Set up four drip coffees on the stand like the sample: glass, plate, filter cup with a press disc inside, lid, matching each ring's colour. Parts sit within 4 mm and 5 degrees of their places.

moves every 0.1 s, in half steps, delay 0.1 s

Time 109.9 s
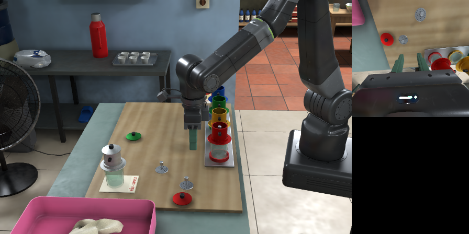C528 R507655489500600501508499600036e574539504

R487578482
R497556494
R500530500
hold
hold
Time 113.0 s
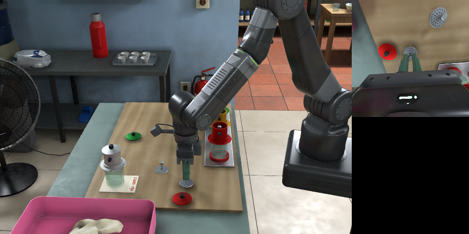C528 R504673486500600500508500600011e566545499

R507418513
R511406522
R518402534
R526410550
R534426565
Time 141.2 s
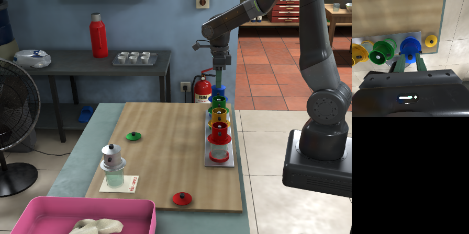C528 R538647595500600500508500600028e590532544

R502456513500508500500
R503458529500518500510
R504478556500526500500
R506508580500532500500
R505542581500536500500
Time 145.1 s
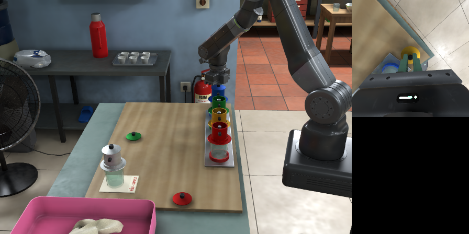C528 R539672619500600499569500572012e575544566

R500400491500490500500
R499394484500486500500
R500394478500482500500
R498396470500480500500
R499402459500480500500
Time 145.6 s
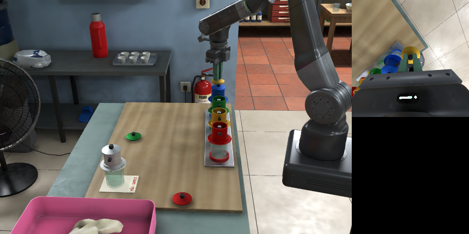C528 R539645615500600500560500580012e588534553

R497412442500478500500
R496428426500476500500
R495454410498474499500
R495480398498474499500
R492506394500476500500
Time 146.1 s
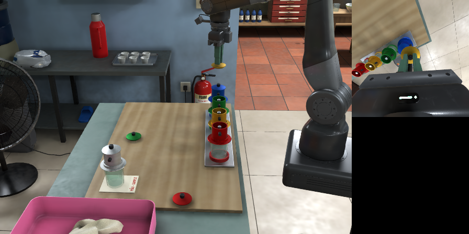C528 R538627597500600500540500591012e600529538

R492522394500476500500
R494528395497476501500
R495530398497478501500
R495532398500480500500
R493534397500482500500
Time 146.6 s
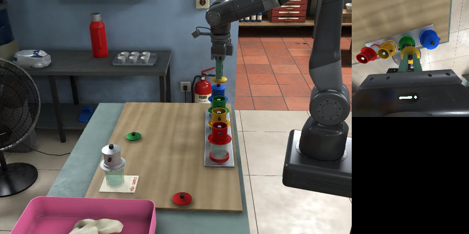C528 R536633569500600500520500598012e606527530

R493534401497484501500
R494534413497488501500
R496530435499492502500
R498526456500494500500
R500516479
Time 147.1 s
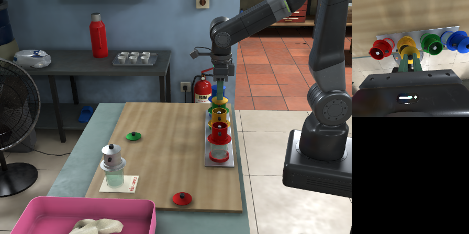C528 R534642547500600500508500600012e605527527

hold
hold
hold
R500506500
R500514500
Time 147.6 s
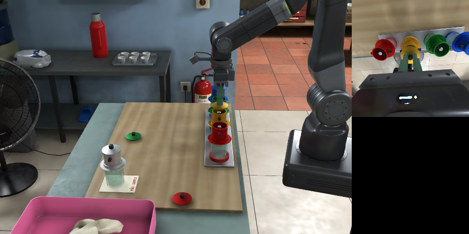C528 R534643545500600500507500600012e604527527

R500520500
R500520500
R502516501
R502510501499500502516
hold
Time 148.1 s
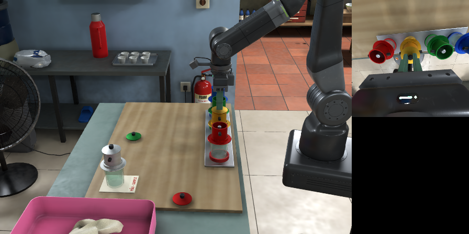C528 R534648545500600500508500600012e601528527

hold
hold
hold
hold
hold
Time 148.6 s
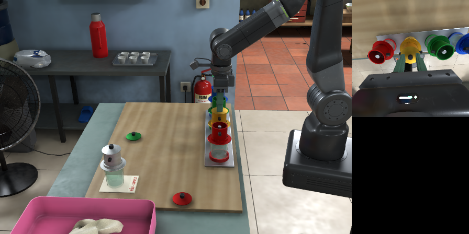C528 R534648545500600500508500600028e601528527

hold
R500484500
R499466497
R496454486
R489452469500500500510
R476466442
R464486418
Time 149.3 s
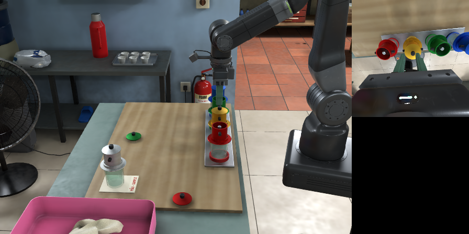C528 R532639541499600500508500600030e607527526

R459504406
R460516404
R461524407
R461528407
R461530407
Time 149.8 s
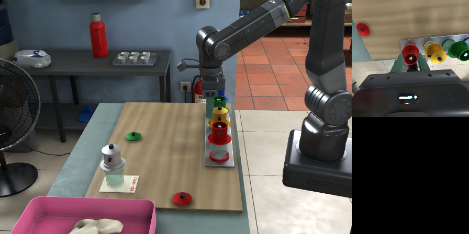C528 R521641516500600500508500600038e595529519

R461530407
R461530410
R461532410
R461534412
R462538412
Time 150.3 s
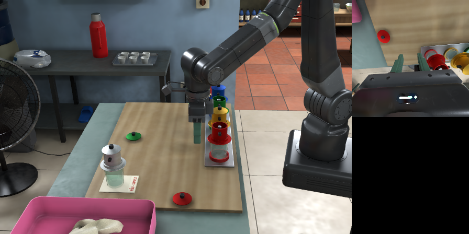C528 R511650492500600500508500600038e581535507

R465546416
R467554422
R473562436
R479568450
R488560471
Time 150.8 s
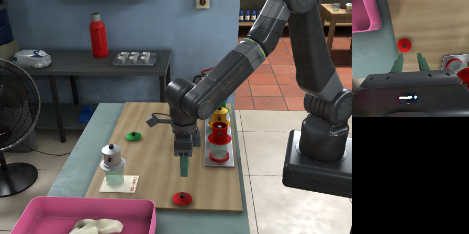C528 R502664471500600500508500600038e567546493

R496546486
R501524498
hold
hold
hold
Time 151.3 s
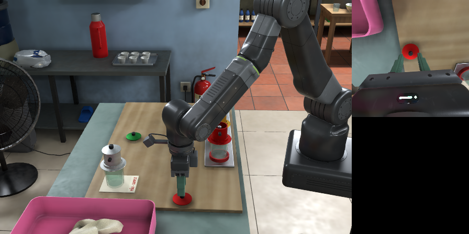C528 R500673468500600500508500600038e563549490

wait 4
R504510502
R504522502
R504526502
R502520501
R502514501
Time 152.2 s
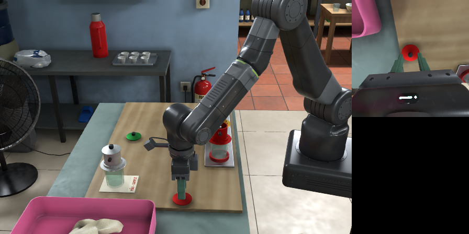C528 R501677468500600500508500600038e561551489

R502508501
R502504501
hold
hold
R502498501500500500462
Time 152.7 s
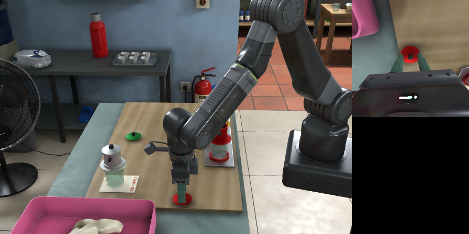C528 R501679468500600500508500600038e561552488

hold
hold
hold
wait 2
R501496503
R501484503
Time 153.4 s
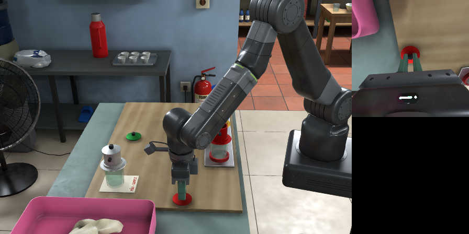C528 R501679468500600500508500600013e561552488

R502470501
R504452505
R509440509
R515424524
R523414537
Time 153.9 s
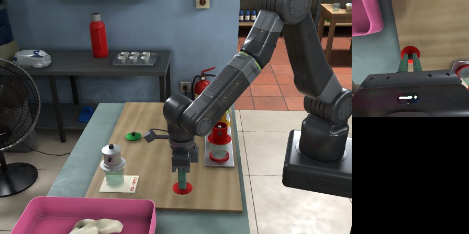C528 R502666470500600500508500600013e568545494

R535416554
R542428567
R546442576
R549452582
R552460586
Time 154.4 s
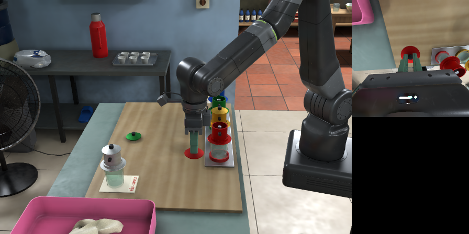C528 R513648488500600499508501600013e584534508

R554466587
R555470590
R555474590
R554482587
R549492580
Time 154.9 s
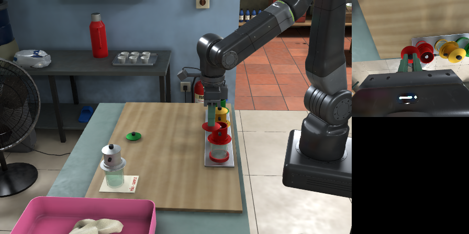C528 R528641514500600499508501600013e602528521

R536506560
R522516536
R510514516
hold
hold
